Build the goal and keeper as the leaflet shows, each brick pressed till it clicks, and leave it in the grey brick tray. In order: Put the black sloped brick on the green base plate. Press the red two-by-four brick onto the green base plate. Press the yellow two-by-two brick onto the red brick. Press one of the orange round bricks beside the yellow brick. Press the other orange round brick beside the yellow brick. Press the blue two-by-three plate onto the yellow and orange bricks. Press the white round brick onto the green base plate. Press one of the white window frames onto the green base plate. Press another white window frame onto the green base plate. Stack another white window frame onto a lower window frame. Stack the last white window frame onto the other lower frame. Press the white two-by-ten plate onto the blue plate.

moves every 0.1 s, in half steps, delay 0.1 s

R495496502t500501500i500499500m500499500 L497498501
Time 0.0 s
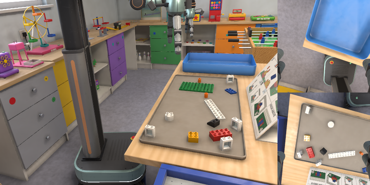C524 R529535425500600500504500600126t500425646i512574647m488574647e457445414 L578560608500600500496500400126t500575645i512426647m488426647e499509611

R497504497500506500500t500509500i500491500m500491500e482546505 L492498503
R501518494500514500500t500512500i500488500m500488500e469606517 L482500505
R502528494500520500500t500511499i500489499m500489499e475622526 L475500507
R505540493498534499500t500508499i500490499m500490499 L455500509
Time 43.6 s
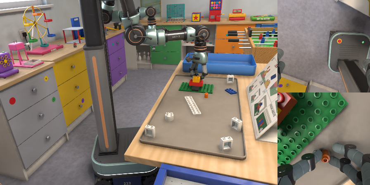C524 R574605522500600500454500589012t500490645i512522647m488515645e495541517 L520586642500600500505500400126t500575645i512426647m488426647e442529653

hold
hold
R495476496
R490454489500502500500
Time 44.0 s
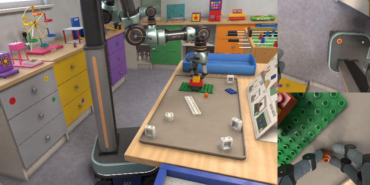C524 R574603522500600500454500589012t500491645i512522647m488516645e495541517 L520586642500600500505500400126t500575645i512426647m488426647e442529653

R475438472500512500500
R460432452502522501500
R447432436502530501500
R442438427499534502500
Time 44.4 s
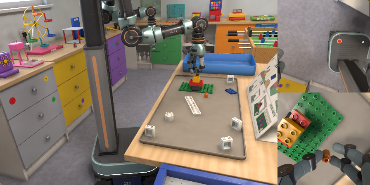C524 R567590513501600500467500594012t500491645i512522647m488516645e488542508 L520586642500600500505500400126t500575645i512426647m488426647e442529653

R444452428499530502500
R449470437500522500500
R468500462502512501500
R484520482
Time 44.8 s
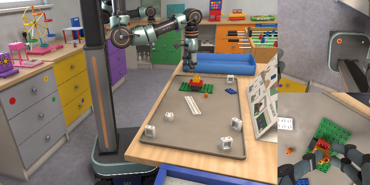C524 R557584500500600500483500599012t500491645i512522647m488516645e480539490 L520586642500600500505500400126t500575645i512426647m488426647e442529653

R495520496
hold
hold
hold
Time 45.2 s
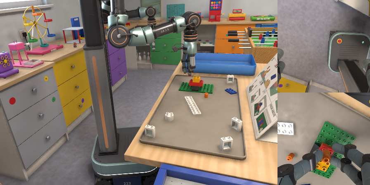C524 R557586500500600501483499599012t500491645i512522647m488516645e479539489 L520586642500600500505500400126t500575645i512426647m488426647e442529653

R501508498498500499500
R501518498
R500524500499500497500
R500522500499500497500
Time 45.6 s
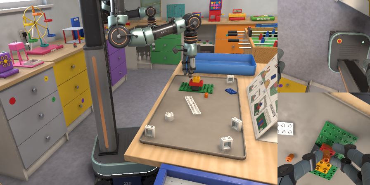C524 R557590499500600500483500599012t500491645i512522647m488516645e478539490 L520586642500600500505500400126t500575645i512426647m488426647e442529653

R501516498
R503510497
R505506498
R505504498
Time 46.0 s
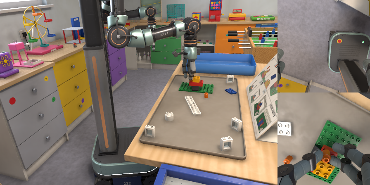C524 R558593499501600499483501599012t500491645i512522647m488516645e478540491 L520586642500600500505500400126t500575645i512426647m488426647e442529653

R503502499
R501500498
R500500500
R499500502
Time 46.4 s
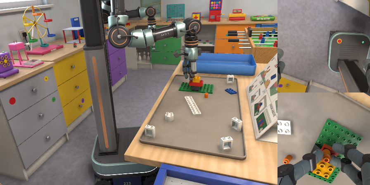C524 R558593499501600499483501599011t500491645i512522647m488516645e479540491 L520586642500600500505500400126t500575645i512426647m488426647e442529653

R497500503
hold
R496500500
R496500498
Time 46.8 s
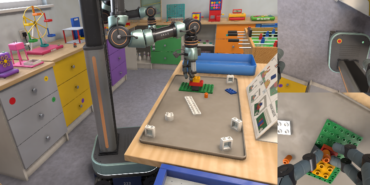C524 R558593499501600499483501599011t500491645i512522647m488516645e479540492 L520586642500600500505500400126t500575645i512426647m488426647e442529653

R497500497
R500500496
R502500496
R503500499
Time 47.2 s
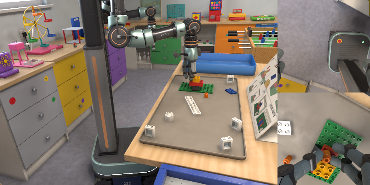C524 R558593499501600499483501599011t500491645i512522647m488516645e479540491 L520586642500600500505500400126t500575645i512426647m488426647e442529653

R500500500
R497502501
R497506501
R497510501
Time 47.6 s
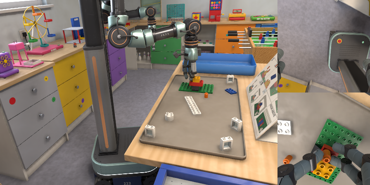C524 R558593499501600499483501599011t500491645i512522647m488516645e479540491 L520586642500600500505500400126t500575645i512426647m488426647e442529653

R498510499
R498508499
hold
hold
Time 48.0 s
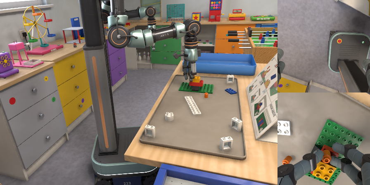C524 R558594499501600499483501599011t500491645i512522647m488516645e479540491 L520586642500600500505500400126t500575645i512426647m488426647e442529653

R498504499t500503499m500495499
R499502497t500499500m500499500
R499500497t500498500i500502500m500501500
R498498499t500497500i500503500m500502500
R498492499t500496500i500505500m500503500
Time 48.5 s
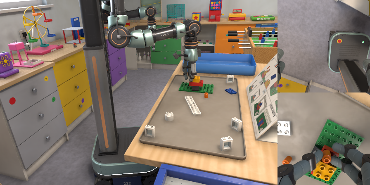C524 R558594499501600499483501599014t500489645i512523647m488518645e479540491 L520586642500600500505500400126t500575645i512426647m488426647e442529653

R498488499t500490500i500505500m500506500
R500482500t500489501i500502500m500506501
R500478500i500498500m500503501
R500474500t500496500i500495500m500499501
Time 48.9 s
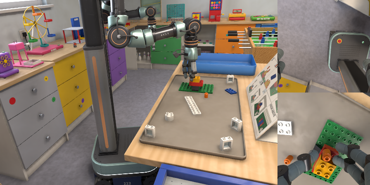C524 R558591499501600499483501599029t500479645i512528647m488524646e479539490 L520586642500600500505500400126t500575645i512426647m488426647e442529653

R502474496500504500500
R515476476500520500500
R529484454500542500500
R538498442502564501500
